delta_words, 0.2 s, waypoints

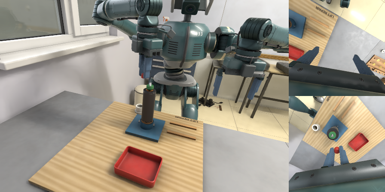R 12 184 539, 0 100 1, 56 1 -83, 17. L 325 226 506, 0 100 0, 100 0 -10, 110. Base. Camera 456, 3 45 89, 100 -7 0

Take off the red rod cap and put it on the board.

R left 23 down 20 near 24 cw 9 close 16 L right 0 B500500500
